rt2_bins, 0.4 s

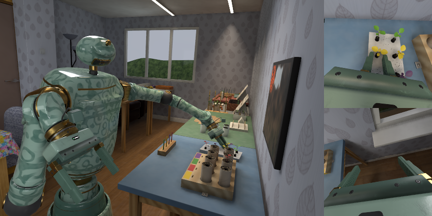R 455 -408 242, 71 1 -70, 0 -100 -1, 110. L 678 491 45, 67 -21 -71, -31 -95 0, 26. Base. Camera 730 -740 502, -36 91 -20, 93 37 5

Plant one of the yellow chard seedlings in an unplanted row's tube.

0 128 128 128 128 128 128 0 131 127 126 128 128 128 196 128 128 128
